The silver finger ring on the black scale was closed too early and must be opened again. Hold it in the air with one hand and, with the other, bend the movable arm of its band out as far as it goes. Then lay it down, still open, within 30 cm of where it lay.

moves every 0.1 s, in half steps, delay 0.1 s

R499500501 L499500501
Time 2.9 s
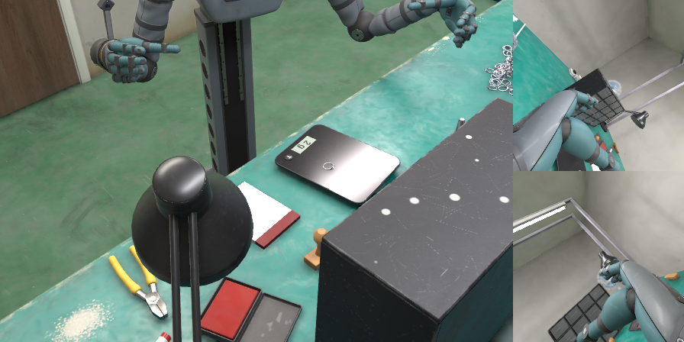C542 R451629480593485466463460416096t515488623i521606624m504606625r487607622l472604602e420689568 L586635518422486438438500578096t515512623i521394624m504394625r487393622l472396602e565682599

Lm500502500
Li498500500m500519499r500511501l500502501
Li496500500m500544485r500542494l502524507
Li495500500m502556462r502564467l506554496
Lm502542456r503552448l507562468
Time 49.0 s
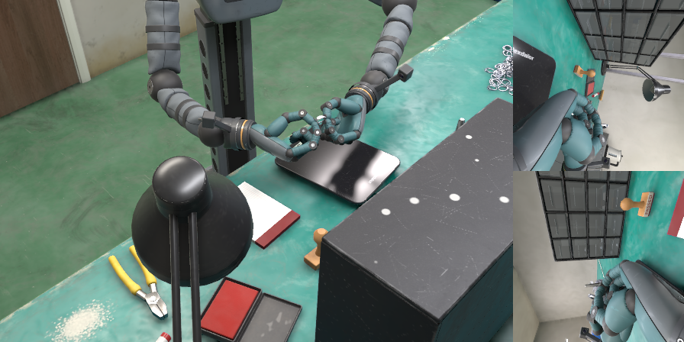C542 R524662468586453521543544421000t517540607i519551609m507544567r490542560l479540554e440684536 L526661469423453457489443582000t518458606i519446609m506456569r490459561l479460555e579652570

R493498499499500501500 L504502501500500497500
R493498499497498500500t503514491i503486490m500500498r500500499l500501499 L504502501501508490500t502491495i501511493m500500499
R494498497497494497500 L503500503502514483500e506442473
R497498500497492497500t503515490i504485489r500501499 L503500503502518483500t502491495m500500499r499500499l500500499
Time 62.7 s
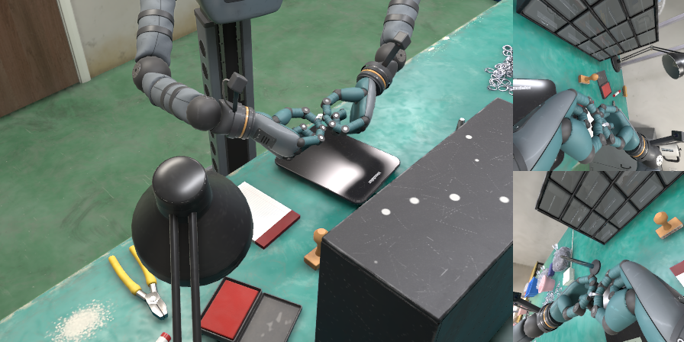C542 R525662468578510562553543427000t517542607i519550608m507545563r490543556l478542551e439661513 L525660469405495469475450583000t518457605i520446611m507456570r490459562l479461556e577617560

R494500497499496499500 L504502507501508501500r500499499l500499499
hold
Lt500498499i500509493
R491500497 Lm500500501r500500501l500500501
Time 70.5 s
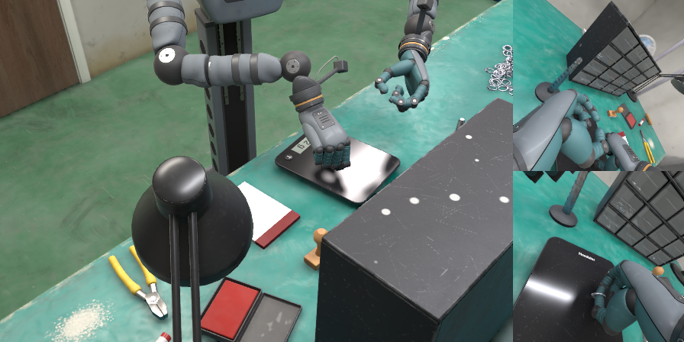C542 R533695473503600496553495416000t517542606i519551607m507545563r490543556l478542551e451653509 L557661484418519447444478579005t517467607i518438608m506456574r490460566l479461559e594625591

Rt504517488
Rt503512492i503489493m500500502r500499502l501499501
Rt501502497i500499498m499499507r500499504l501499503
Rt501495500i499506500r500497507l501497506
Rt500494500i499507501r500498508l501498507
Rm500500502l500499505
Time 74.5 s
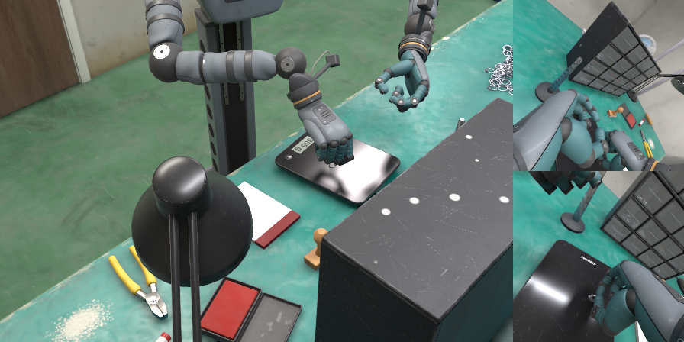C542 R533692472502600496565495424000t518541606i519552608m506544564r491541557l479540552e449651508 L557661484418519447444477579005t517467607i518438608m506456574r490460566l479461559e594625591

R481442494523508469500r500501499l500501499e469500498
R480436492527510465500
R481440494528510464500
R484448493530510465500
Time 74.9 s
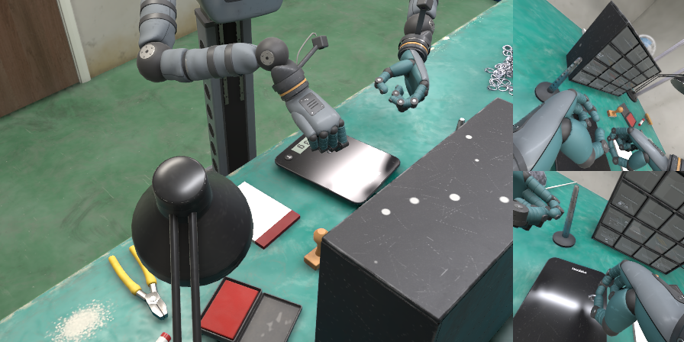C542 R531680472523597511560495420000t518541606i519552608m506545563r490542556l478541551e442650507 L557661484418519447444478579005t517467607i518438608m506456574r490460566l479461559e594625591

R486456495530512465500 L493500499500502500500
R486466495528512464500 L487500493497504503500
R486474495528510464500 L481502491497506506500
R490480496528510464500 L476504488499506507500
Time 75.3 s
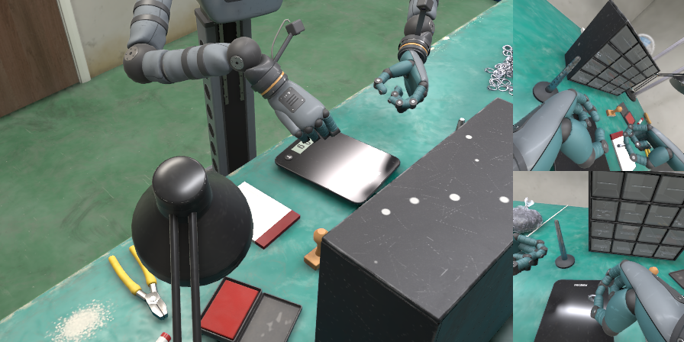C542 R529669471549582528551499414000t518541606i519552608m506545563r490542556l478542551e435652509 L556661483417518448445478580005t517467607i518438608m506456574r490460566l479461559e594625589

R491486497528512464500 L473504485497508509500
R491492497530512465500 L471506484496510510500
R494496497530510465500 L468504484496510510500
R496498499528510464500 L467504483496510510500
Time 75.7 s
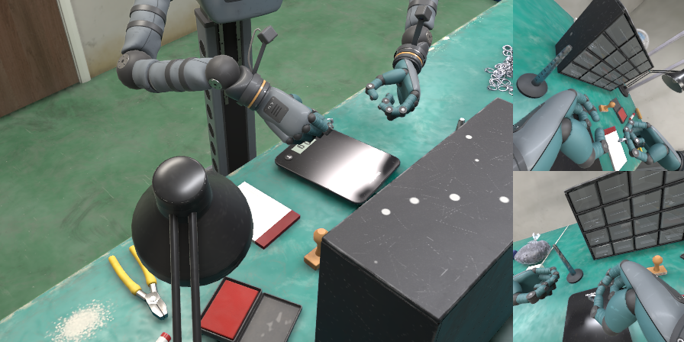C542 R528665470572558539544505410000t518541606i519552608m506545563r490542556l478542551e431658512 L551662480412511453452476584005t517467607i518438608m506456574r490460566l479461559e592625583

R496500502528512464500 L465504481496510510500
R496502502528512464500 L463506482498508511500
R497502500528510464500 L461504483497506509500
R499502501528510464500e520542532 L463502484499504504500
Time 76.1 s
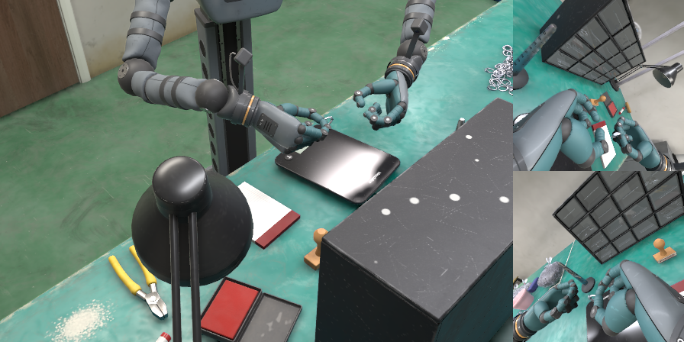C542 R528664469587526542539514409000t518541606i519552608m506545563r490542556l478542551e430666518 L543663475409502460460474588005t517467607i518438608m506456574r490460566l479461559e588628575

R500502503528510464500 L467500486500502503500
R500504503529510466500 L470500491
R500502503522508474500 L474500492500500500500
R499500504509504487500 L477498495
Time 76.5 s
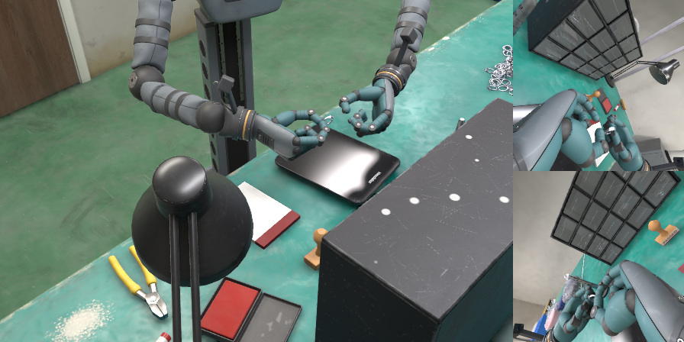C542 R528663469593492536537524410000t518541606i519552608m506545563r490542556l478542551e433675525 L536663472408500462463474589005t517467607i518438608m506456574r490460566l479461559e586630571

L484498496
R500498503500500500500
R500498503
hold
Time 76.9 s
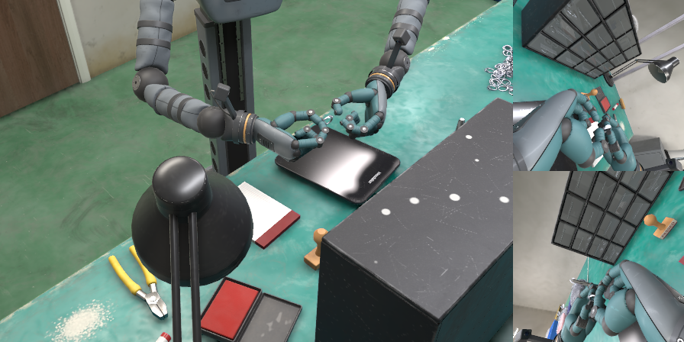C542 R528663469593485534537526411000t518541606i519552608m506545563r490542556l478542551e434677527 L532663471408500462463474589005t517467607i518438608m506456574r490460566l479461559e585631569

hold
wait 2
R500496503 L500498503
hold
hold
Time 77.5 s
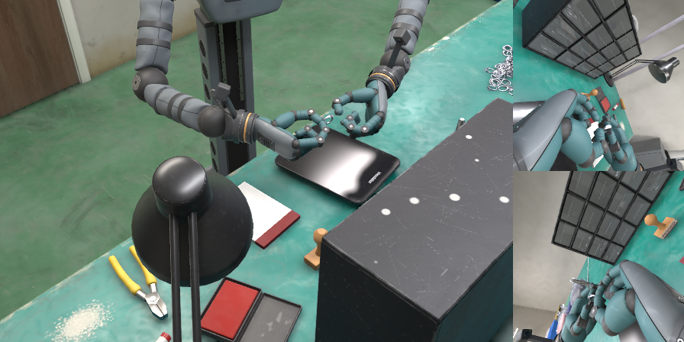C542 R528663469593485534537526411000t518541606i519552608m506545563r490542556l478542551e434676527 L533663471408500462463474589005t517467607i518438608m506456574r490460566l479461559e585631569

hold
L487500502496492507500
L479502499493484513500e496568513
L482502499497488509500e493552507
L484498499
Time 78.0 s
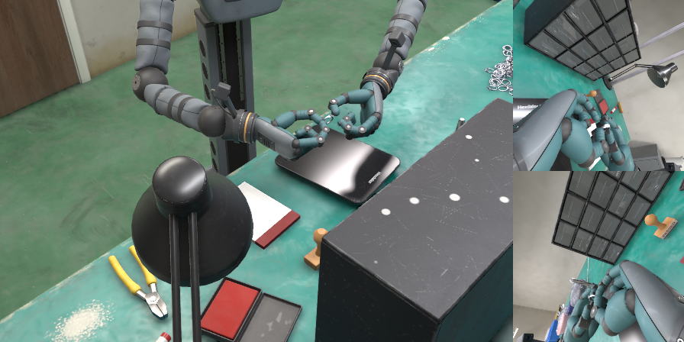C542 R528663469593485534537526411000t518541606i519552608m506545563r490542556l478542551e434676527 L531663470410494456459474588005t517467607i518438608m506456574r490460566l479461559e585639571

hold
hold
hold
L497498503t500498500i500503500
Lt500496500i500505500
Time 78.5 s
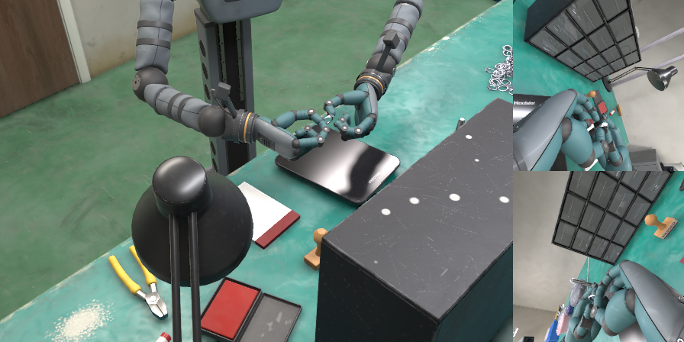C542 R528663469593485534537526411000t518541606i519552608m506545563r490542556l478542551e434676527 L529663470411493455458473587004t517467607i518438608m506456574r490460566l479461559e584642572

L496498502
Li500505500
Li501505500
Lt500499500i501505499
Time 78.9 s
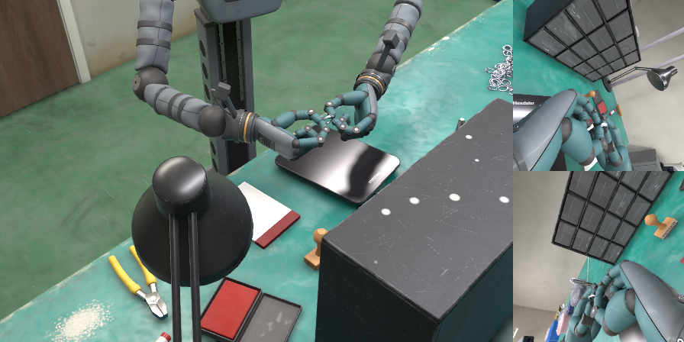C542 R528663469593485534537526411000t518541606i519552608m506545563r490542556l478542551e434676527 L529663469411493455458473587000t517463607i518444609m506456574r490460566l479461559e584642571

Lt500498500
Lt500497500
Lt500500499i500500499
Lt501496497i501505497m500500499r500500499l500500499
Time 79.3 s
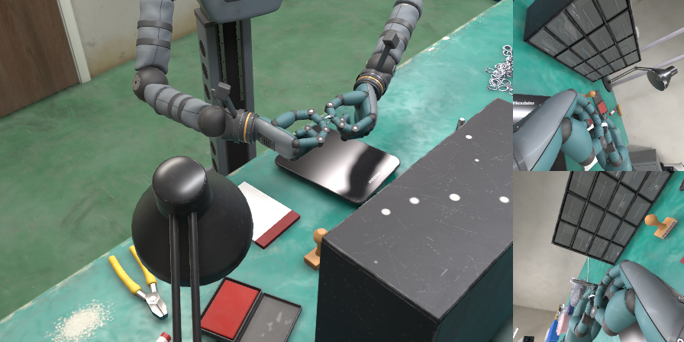C542 R528663469593485534537526411000t518541606i519552608m506545563r490542556l478542551e434676527 L529663469411493455458473587000t517461607i519447608m506456574r490460566l479461559e584642571

Lm500500497r500500497l501500497
Lt500498499i500504499
Lt500497499m500500497r500500497
Li500504498m500500497r500500497l500499498
